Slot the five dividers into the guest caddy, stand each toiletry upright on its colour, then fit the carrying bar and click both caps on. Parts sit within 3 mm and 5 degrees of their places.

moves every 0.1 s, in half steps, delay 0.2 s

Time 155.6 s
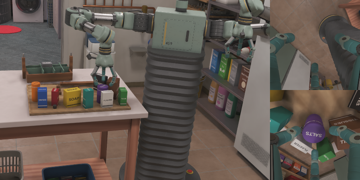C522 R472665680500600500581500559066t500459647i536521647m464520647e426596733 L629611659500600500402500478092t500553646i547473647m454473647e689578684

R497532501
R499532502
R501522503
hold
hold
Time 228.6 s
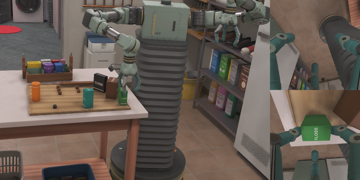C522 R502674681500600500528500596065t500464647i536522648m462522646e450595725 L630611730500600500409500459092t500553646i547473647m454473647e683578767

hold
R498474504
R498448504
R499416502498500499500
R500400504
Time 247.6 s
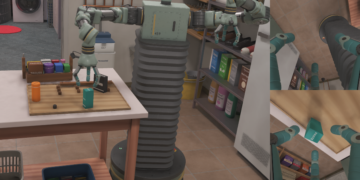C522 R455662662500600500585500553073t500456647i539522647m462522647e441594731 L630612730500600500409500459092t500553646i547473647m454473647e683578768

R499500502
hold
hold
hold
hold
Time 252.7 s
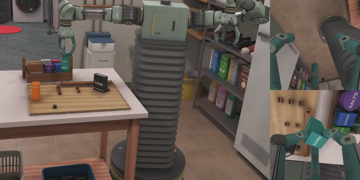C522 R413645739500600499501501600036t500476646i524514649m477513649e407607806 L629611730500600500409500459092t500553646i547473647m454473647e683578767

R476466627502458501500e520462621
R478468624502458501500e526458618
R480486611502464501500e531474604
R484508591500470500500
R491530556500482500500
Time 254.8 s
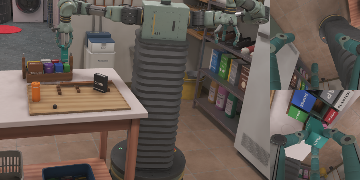C522 R406649772496600509463490592036t500476646i524514649m477513649e413601836 L629611730500600500409500459092t500553646i547473647m454473647e683578767

R501542503
R501548503
R503558504
R504560502
R502552501e503530499
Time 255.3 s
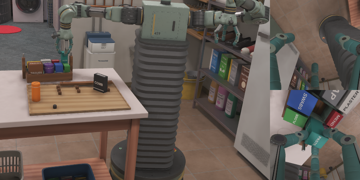C522 R406660772495599509463490592036t500476646i524514649m477513649e413607837 L629611730500600500409500459092t500553646i547473647m454473647e683578767

R501532503e502522496
hold
hold
hold
hold
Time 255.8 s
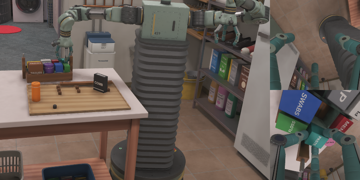C522 R406669772495599509463490592036t500476646i524514649m477513649e414611837 L629611730500600500409500459092t500553646i547473647m454473647e683578767

R502496501t500499500i497498499m502499499
Rt500501500i499500500m501500500
Rt500499500i501501500m499501500
Rt500498500i503502500m498501500
R501486503t500496500i504502500m497502500
R501476503t500491500i507504498m493504498
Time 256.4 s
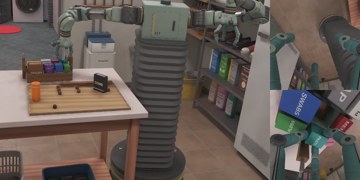C522 R406669772495599509463490592039t500475646i525515650m476514650e414611837 L629611730500600500409500459092t500553646i547473647m454473647e683578767

R501468503t500492501i503501498m496502498
R504468502t500497501i500500498m498501498
Rt500501501i498498499m501499499
R502488501
R501496503
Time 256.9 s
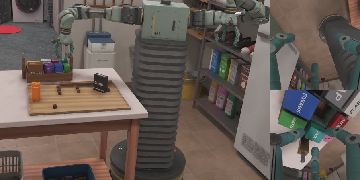C522 R406664772495599509463490592049t500468647i529517647m472517647e413608837 L629611730500600500409500459092t500553646i547473647m454473647e683578767

hold
hold
R510482494500504500500t500492499i506504499m494503499
R521470482500510500500t500484499i513508499m487508499
R544472455497522501500t500477500i520511500m480511500
R565486432495534502500t500481500i517510500m482510500e478516430
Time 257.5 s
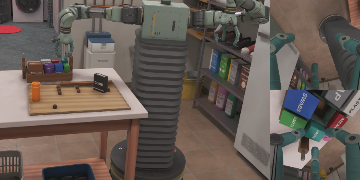C522 R407662771496599509464490593055t500464646i531518647m469518647e413607836 L629611730500600500409500459092t500553646i547473647m454473647e683578767

R580494418495540502500e476526413
R584498413495544502500
R584496413496544500500
R583498415494544499500
R583498415494544499500
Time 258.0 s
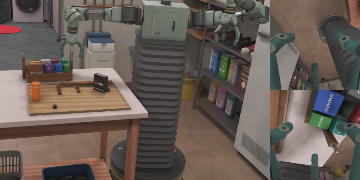C522 R422660755496600507490493599099t500442646i550529647m450529647e408610817 L629611730500600500409500459092t500553646i547473647m454473647e683578767

R585498416493544501500
R586496414494544499500
R584496413494544499500
R584498413495546497500
R584498413494546499500
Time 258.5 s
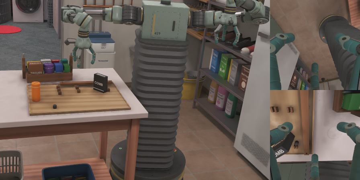C522 R440660736498600504523497597100t500442646i550529647m449529647e407602792 L629611730500600500409500459092t500553646i547473647m454473647e683578767

R583498415495546497500e536444379
R579500419495542497500
R558510440496532498500
R538522466498520499500
R516520486
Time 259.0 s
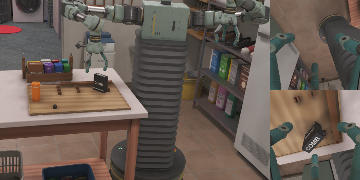C522 R458661716500600501554499584100t500442646i550529647m449529647e414591767 L629611730500600500409500459092t500553646i547473647m454473647e683578767

hold
hold
R501498503498500499500
R501498503
hold
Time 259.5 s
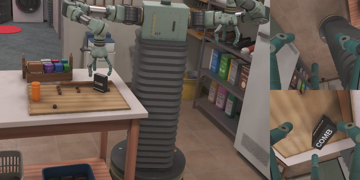C522 R462664713500600501559500581100t500442646i550529647m449529647e415591764 L629611730500600500409500459092t500553646i547473647m454473647e683578767

hold
R501508503
R501520503
R501528503
R501528503
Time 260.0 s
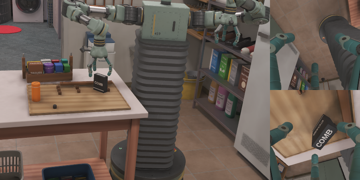C522 R462665713500600500559500581100t500442646i550529647m449529647e415592764 L630611730500600500409500459092t500553646i547473647m454473647e683578767

hold
R501506503
hold
R501498503
hold
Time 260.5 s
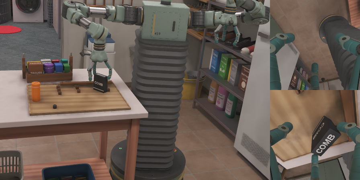C522 R462669713500600500559500581100t500442646i550529647m449529647e416593763 L629611730500600500409500459092t500553646i547473647m454473647e683578767

Rt500504500i492495500m508496500
hold
Ri492495500m508496500
Ri492496500m508496500
Ri492497499
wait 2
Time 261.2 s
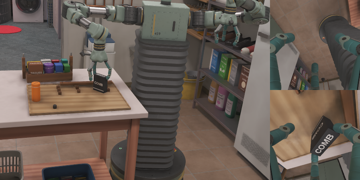C522 R462670713500600500559500581087t500446646i544524647m455524647e416593764 L629611730500600500409500459092t500553646i547473647m454473647e683578767

Ri493499500
Rm508499499
hold
hold
R490480502500504500500
R478464504500510500500
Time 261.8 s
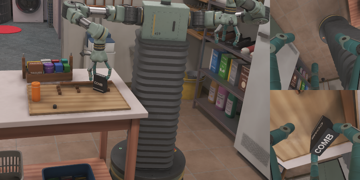C522 R462670713500600500559500581087t500446646i544523647m455524647e415593764 L629611730500600500409500459092t500553646i547473647m454473647e683578767

R450458505500524500500
R426464511500534500500
R409470511500542500500
R405472513500544500500
R405472513500544500500
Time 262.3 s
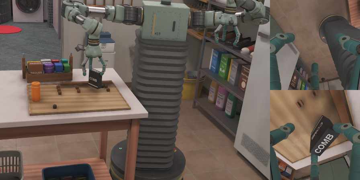C522 R450663714500600500573500569087t500446646i544523647m455524646e412594773 L630611730500600500409500459092t500553646i547473647m454473647e683578767

R408472515499544502500
R409472518499546502500
R411472519499546502500
R412472521502546501500
R411472523502544501500
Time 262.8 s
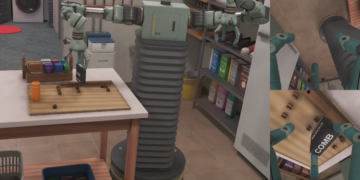C522 R429657717500600499592500539087t500446646i544523647m455524646e408598785 L629611730500600500409500459092t500553646i547473647m454473647e683578767

R414470527500544500500
R415472528500544500500
R418472531500544500500
R420472532501544503500
R420470537501546503500
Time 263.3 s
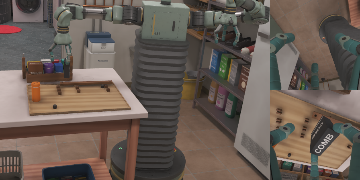C522 R410652722501600500600499506087t500446646i544523647m455524646e407601792 L629611730500600500409500459092t500553646i547473647m454473647e683578767

R422470540501546503500
R425472544500546500500
R427472548500544500500
R430472551500544500500
R432472557500544500500
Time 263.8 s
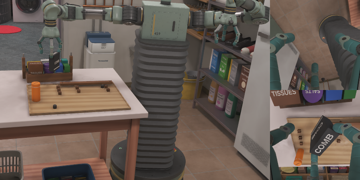C522 R392646730500600500596499471087t500446646i544523647m455524646e406603798 L629611730500600500409500459092t500553646i547473647m454473647e683578767

R437472564500544500500
R440470568502544501500
R444470577502544501500e499492536
R446470580501544503500e499484540
R447472583501546503500e500480543
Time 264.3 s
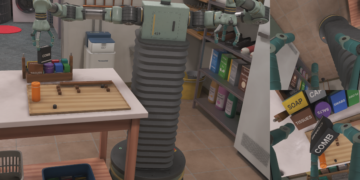C522 R377640744501600500580499440087t500446646i544523647m455524646e406604804 L629611730500600500409500459092t500553646i547473647m454473647e683578767

R447472583500546500500e502476539 Le499500497
R447472583500546500500e504472536 Le497500496
R448474581500544500500e506470532
R451486576502542501500e507474531
R457506570502538501500e506484528
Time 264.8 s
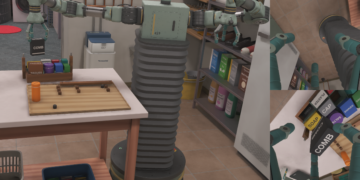C522 R365635762500600500555500416087t500446646i544523647m455524646e407599814 L629611730500600500409500459092t500553646i547473647m454473647e683578767

R469532551500526500500e505498525
R483552532499516502500e503510524
R495558513e503516520
R500550504
R501532503500500500500
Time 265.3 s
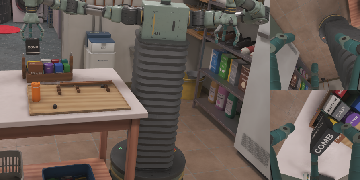C522 R358642772500600500538500407087t500446646i544523647m455524646e408598820 L629611730500600500409500459092t500553646i547473647m454473647e683578767

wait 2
R504496502
hold
R504498502
R504508500498500499500
R506522497
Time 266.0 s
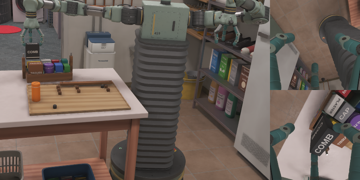C522 R358647772500600500538500407087t500446646i544523647m455524646e408599820 L629611730500600500409500459092t500553646i547473647m454473647e683578767

R506536497498502499500
R505544498
R504544502
R502540501
R501546503
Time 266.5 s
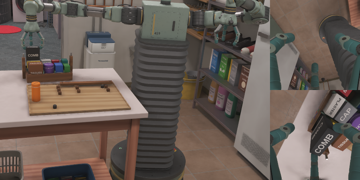C522 R358654771501600499537499407087t500446646i544523647m455524646e408603821 L629611730500600500409500459092t500553646i547473647m454473647e683578767

R501554503e503530499
R503558504
R504550502
R504530502
hold
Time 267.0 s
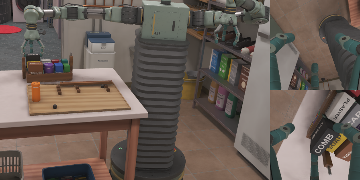C522 R358666771501600499537499407087t500446646i544523647m455524646e409609821 L629611730500600500409500459092t500553646i547473647m454473647e683578767

R501500503
Ri495499500
hold
Ri496500500m506499499
R501498503i499500500m502500500
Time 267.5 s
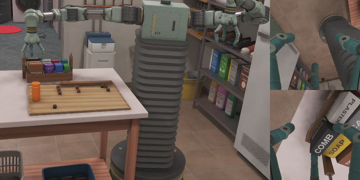C522 R359669771501600499537499407087t500446646i544523647m455524646e408609821 L629611730500600500409500459092t500553646i547473647m454473647e683578767

Rt500499500i500501500m499500500
Rt500497500i501501500m498501500
R503494504t500496500i503502500m497502500
R503476504t500499500
R501452503m499501500
